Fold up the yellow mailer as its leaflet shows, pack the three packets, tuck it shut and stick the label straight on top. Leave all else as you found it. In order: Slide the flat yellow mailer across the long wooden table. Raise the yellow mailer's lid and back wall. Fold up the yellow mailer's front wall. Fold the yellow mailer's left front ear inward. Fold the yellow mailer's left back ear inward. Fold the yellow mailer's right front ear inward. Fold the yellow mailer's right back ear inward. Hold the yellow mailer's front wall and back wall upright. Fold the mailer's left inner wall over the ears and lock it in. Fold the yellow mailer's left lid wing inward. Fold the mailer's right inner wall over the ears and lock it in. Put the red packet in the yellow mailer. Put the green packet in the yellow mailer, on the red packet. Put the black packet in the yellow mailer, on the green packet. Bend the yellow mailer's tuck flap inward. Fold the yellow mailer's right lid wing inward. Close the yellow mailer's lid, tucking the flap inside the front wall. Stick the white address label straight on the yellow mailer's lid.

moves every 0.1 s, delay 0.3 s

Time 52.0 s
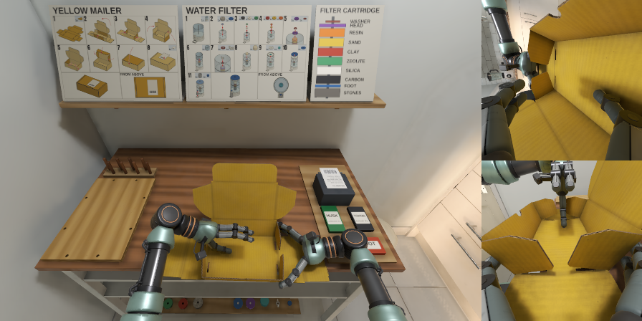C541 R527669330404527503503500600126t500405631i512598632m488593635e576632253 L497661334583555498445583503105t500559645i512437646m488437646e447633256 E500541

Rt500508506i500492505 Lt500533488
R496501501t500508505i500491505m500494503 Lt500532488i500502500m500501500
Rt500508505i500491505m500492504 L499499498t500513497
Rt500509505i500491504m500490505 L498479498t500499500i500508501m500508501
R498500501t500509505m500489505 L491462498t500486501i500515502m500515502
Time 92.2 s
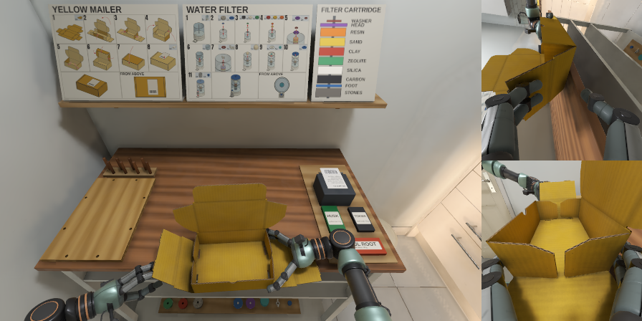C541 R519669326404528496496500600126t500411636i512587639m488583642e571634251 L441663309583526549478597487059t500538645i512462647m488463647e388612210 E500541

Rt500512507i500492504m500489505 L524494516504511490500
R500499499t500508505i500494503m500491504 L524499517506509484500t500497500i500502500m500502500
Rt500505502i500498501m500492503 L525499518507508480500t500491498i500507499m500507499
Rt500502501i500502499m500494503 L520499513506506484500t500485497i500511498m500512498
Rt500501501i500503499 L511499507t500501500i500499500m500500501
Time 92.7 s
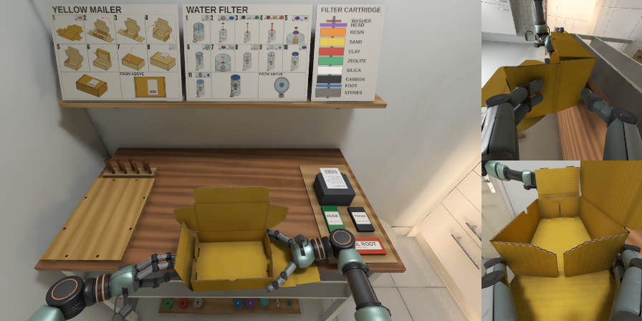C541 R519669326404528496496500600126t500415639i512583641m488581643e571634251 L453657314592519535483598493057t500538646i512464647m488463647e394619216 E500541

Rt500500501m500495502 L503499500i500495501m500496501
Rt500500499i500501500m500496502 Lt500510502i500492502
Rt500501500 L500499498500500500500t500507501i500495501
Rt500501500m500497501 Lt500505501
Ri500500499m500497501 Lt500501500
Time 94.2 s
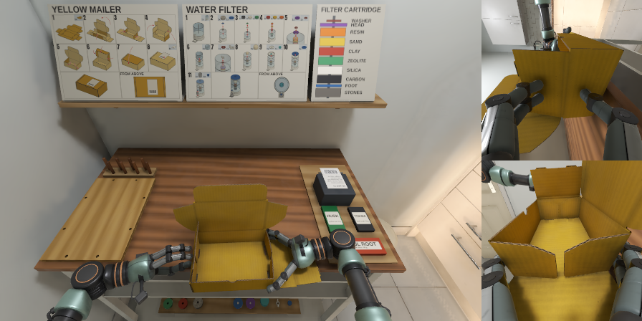C541 R519669326404528496496500600126t500412637i512586639m488582642e571634251 L461655319594514529485599499056t500537645i512464646m488464647e405628224 E500541

L503496501499500509500i500498501
hold
hold
hold
L505500500500500507500t500501500m500499500
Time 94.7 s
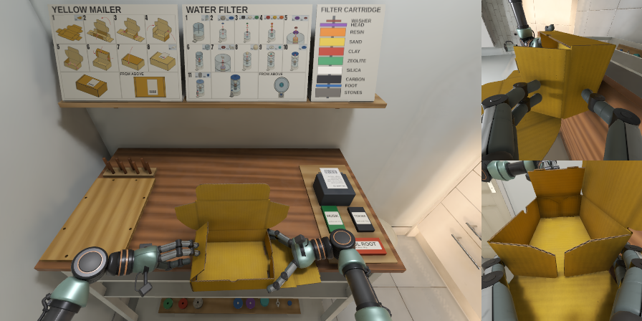C541 R519669326404528496496500600126t500412637i512586639m488582642e571634251 L463653320586542529457590498062t500540645i512460646m488461647e404627224 E500541

L508501501500500515500t500502500i500498500m500498500
R499499500 L509500502499500519500
R497499501500501500500 L507501504499501520500t500503500i500496500m500497500
R496499502 L505504506499502520500m500497500
R495499502500502500500 L504507507498502520500t500503500i500496500m500497500
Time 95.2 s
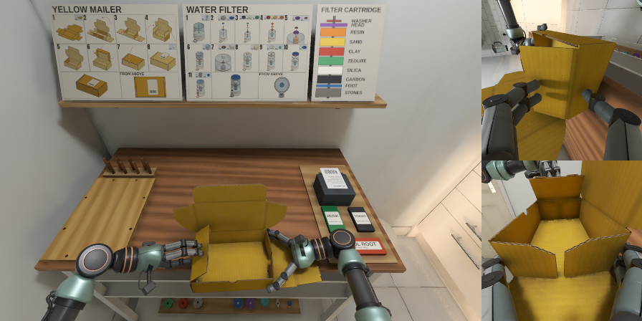C541 R519669326404528496496500600126t500412637i512586639m488582642e571634251 L465654320580553528446584498064t500541645i512459647m488460647e406628225 E500541

R495499503 L504511507497502520500
R496499501 L504513505497503519500
R498499501 L503509502498502512500m500499500
L502504500i500502500
Li500502501
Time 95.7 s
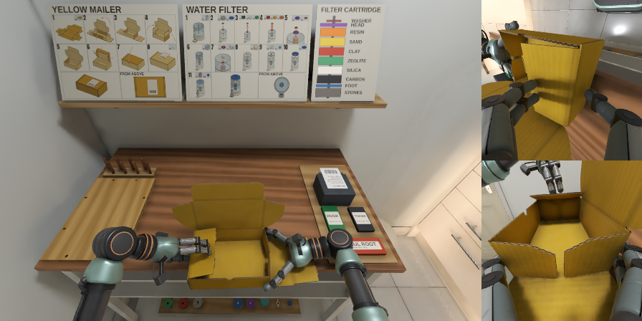C541 R517669327404528498498500600126t500412637i512586639m488582642e570634251 L466658324559577524421562497072t500544645i512454646m488457647e424635233 E500541

Li500503501
R499499499
Li500504500
R499499499 Li500504500
Li500504500
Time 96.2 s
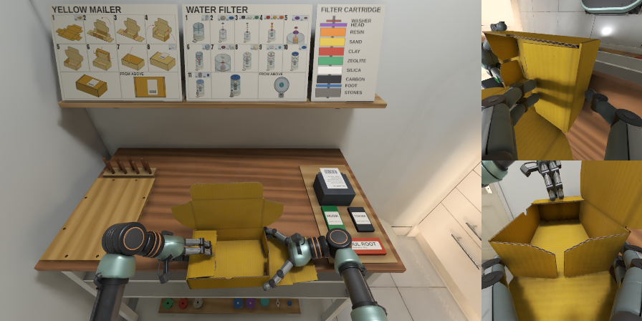C541 R516669327404528498498500600126t500411637i512586639m488582642e569634251 L467659324554581523417556498072t500544645i512453647m488457647e432636235 E500541

Li500504500
hold
hold
R498499500500501500500 L500507502497502507500t500497500i500503500m500502500
R496499501 L500515505495503513500t500493500i500504500m500505500
R495499502500502500500 L499516507494504514500i500504500
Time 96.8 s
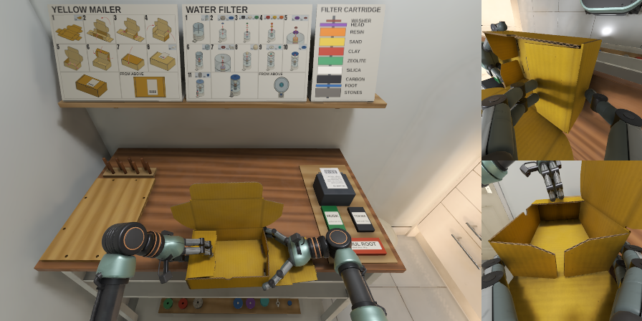C541 R516669327404528498498500600126t500411637i512586639m488582642e569634251 L467659324554581523417556498071t500544645i512455647m488457647e432636235 E500541

R494499503 L496513507494504512500t500494500i500505500m500505500
R493499502500502500500 L492510507494504510500t500495500i500506500m500505500
R492499503 L491509507494504508500t500495500i500506500m500505500
R493499502500502500500 L492507506496503507500t500495499i500505499m500506499
R494499502 L493505504499502507500t500495499i500505499m500506499
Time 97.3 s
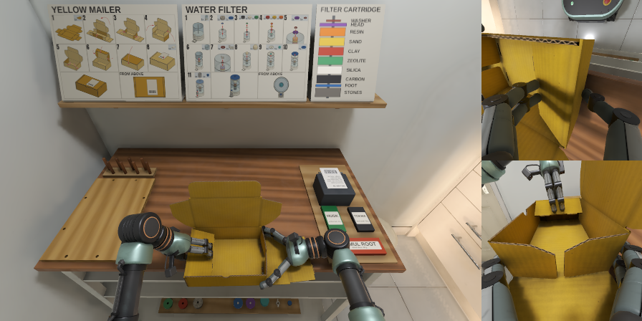C541 R515669328404528500500500600126t500411637i512586639m488582642e567634251 L466665326542590515410543498062t500539645i512458647m488461647e442636243 E500541

L495505502500501507500t500495500i500505500m500506500
L497504500500500507500t500496500
L498504499500500506500t500496500i500504500m500505500
L498503499500500506500t500496500i500505500m500505500
L497503499500500505500t500495499i500505499m500506499
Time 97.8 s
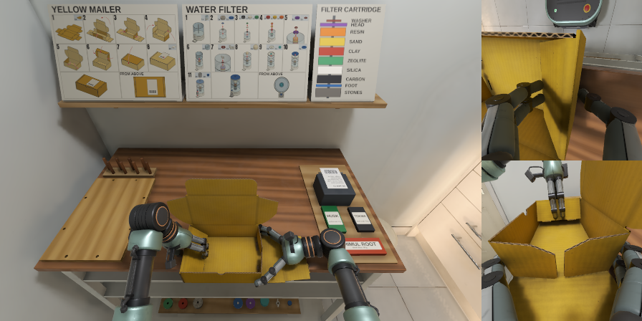C541 R512669330404527502502500600126t500411637i512586639m488582642e565634251 L462669329529596507404529501048t500532645i512466646m488467646e446635249 E500541

L496502499500500504500t500494499i500505499m500506499
L496502499501500503500t500494499i500506499m500506499
L496501499t500494499i500506499m500507499
Lt500494499i500507499m500508499
L498499499t500494499i500507499m500508499
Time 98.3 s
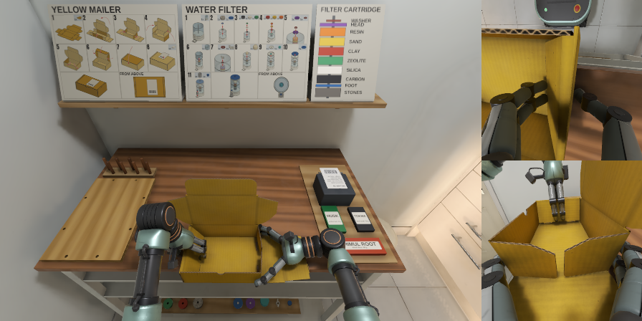C541 R511669330404527502502500600126t500411637i512586639m488582642e565634251 L460671329520598506402520501037t500526644i512471646m488472646e450634249 E500541

Lt500493498i500507499m500508499
Lt500492498i500507499m500508498
Lt500491498i500507499m500509498
Lt500490497i500508498m500510497
Lt500489496i500509498m500510497
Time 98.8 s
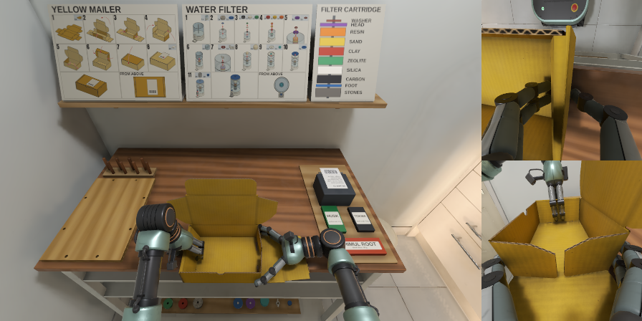C541 R512669329404527502502500600126t500412637i512586639m488582642e565634251 L459671329519598507402519501025t500520644i512477645m488478646e450634248 E500541

L499499499500500498500t500488496i500509498m500511497
L498499499500500496500t500487496i500510498m500512497
L497499499500500494500t500486495i500510497
L497499499500500493500t500485495i500512497m500514496
L497499499500500493500t500485494i500514496m500516495
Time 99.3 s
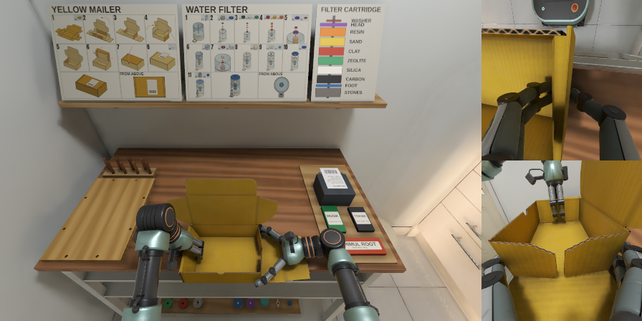C541 R512669329404527502502500600126t500412637i512586639m488582642e565634251 L459671329519598507402519501022t500519644i512479645m488480645e449634248 E500541

L497499499500500493500t500484494i500515495m500517494
L498498499500500492500
L498498499500500492500t500483493i500516494m500518493
L498498499500500492500t500483492i500516494m500518493
L499499499500500493500
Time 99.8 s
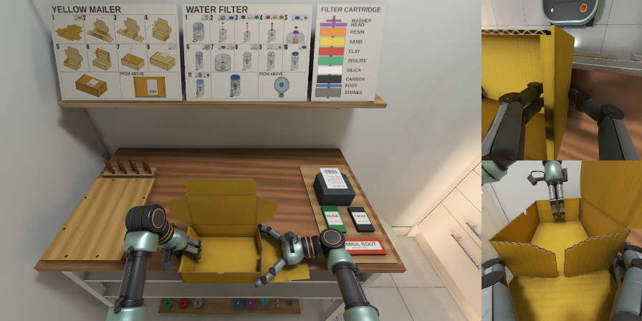C541 R512669329404527502502500600126t500412637i512586639m488582642e566634251 L458671329529596507404529501020t500517644i512479646m488479647e441635248 E500541

Lt500483493i500514495m500517494
L501500499500500502500t500483492m500515494
L502501500500500507500t500482492i500511496m500515494
L503501500501500509500t500482491i500513495m500516493
L503501499500500509500t500481491
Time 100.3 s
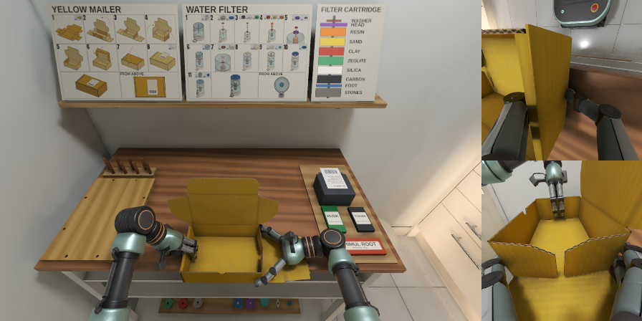C541 R512669329404528502502501600126t500411637i512586639m488582642e566634251 L458671329540591506409540501006t500511642i512488644m488488644e433635248 E500541

L502502499500500509500t500480490i500514494m500517492
L501503499500500508500t500479489i500514494m500517492
L501505499500499508500
L501505499500500507500
L501505499
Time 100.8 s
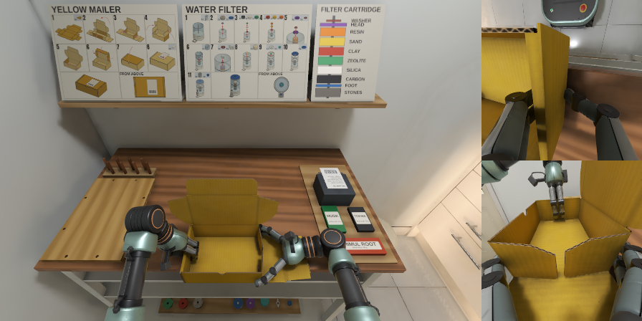C541 R512669330404528502502500600126t500411637i512586639m488582642e566634251 L458672329527596506404527501004t500510643i512489644m488489644e442635248 E500541

hold
hold
hold
L499500500500500500500
hold
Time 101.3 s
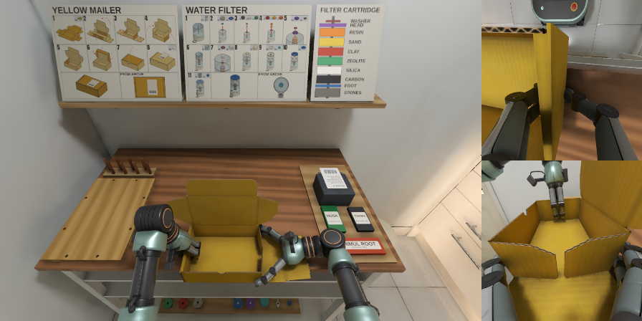C541 R512669330404527502503500600126t500412637i512586639m488582642e565634251 L458672330519598507402519501003t500510643i512489644m488489644e447635249 E500541

hold
hold
hold
L500499499
hold
hold
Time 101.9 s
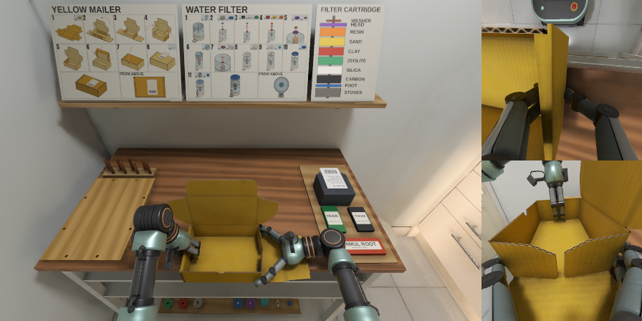C541 R512669330404527502503500600126t500412637i512586639m488582642e566634251 L458672330519598507402519502003t500510643i512489644m488489644e447635248 E500541

hold
Ri500499500m500496502 Lt500483491i500512495m500514494
Rt500506503i500496502m500493504 Lt500493497i500505498m500506498
Rt500511505i500493504m500489505 Lt500501500i500499500m500499500
Rt500515507i500489505m500484506 Lt500502500i500498500m500498500
Rm500484506 Li500498500
Ri500493503
Rt500515507i500493503m500483506 L500498499500500499500t500501500i500498500m500498500
Rt500526510i500485506m500474508 L500486498500499495500i500499500m500499500
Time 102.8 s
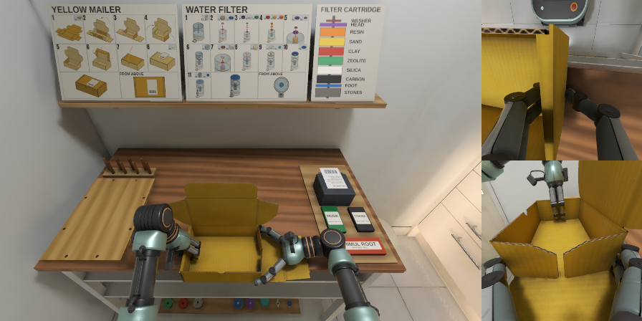C541 R512669330404527502503500600126t500415639i512582641m488581643e566634251 L458672330519598507402519501007t500512643i512488644m488488645e447635248 E500541

Rt500529510i500482506m500472508 L499473498501499490500t500501499i500499500m500498500
Rt500529510m500471509 L497468499502499483500
Ri500482506 L495469500502499477500t500500499
L494476501502499473500
Rt500526509i500484506 L494484501502499471500t500502501i500496502m500496502
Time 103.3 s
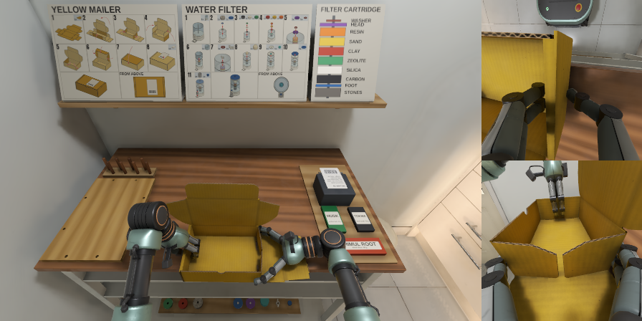C541 R512669329404527502502500600126t500416639i512580642m488580643e565634251 L458668329523597507403523501012t500515644i512486644m488486645e443635249 E500541

Rt500523508i500486505m500475508 L495492501501499468500t500505502
Rt500520508i500489505m500478508 L495498501501499467500
Rt500517507i500491504m500480507 L495502501501499467500t500501501i500500501m500501500
Rt500515506i500493503m500482506 L495504501501499468500t500492498i500506498m500506498
Rt500513506i500493503m500483506 L496507501501498475500t500488496i500509497m500509497
